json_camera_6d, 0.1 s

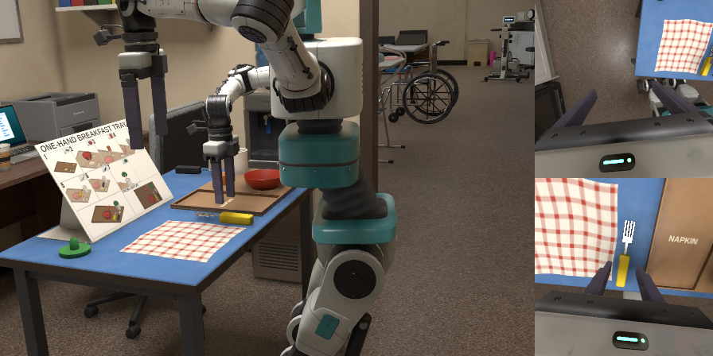R -120 52 1702, 5 96 27, 41 -26 87, 56. L -235 -85 1193, 4 96 26, 17 -27 95, 128. Base. Camera 1331, -4 -96 -26
{"right": {"position": [-0.120, 0.052, 1.702], "rotation": [-0.912, -0.065, 0.405, 0.407, -0.264, 0.874], "gripper": 0.056}, "left": {"position": [-0.235, -0.085, 1.193], "rotation": [-0.985, -0.002, 0.172, 0.166, -0.266, 0.950], "gripper": 0.128}, "base": [0.000, 0.000, 0.000]}

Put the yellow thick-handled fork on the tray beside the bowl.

{"right": {"position": [-0.120, 0.060, 1.704], "rotation": [-0.913, -0.065, 0.403, 0.405, -0.259, 0.877], "gripper": 0.056}, "left": {"position": [-0.235, -0.085, 1.193], "rotation": [-0.985, -0.002, 0.172, 0.166, -0.266, 0.949], "gripper": 0.128}, "base": [0.000, 0.000, 0.000]}
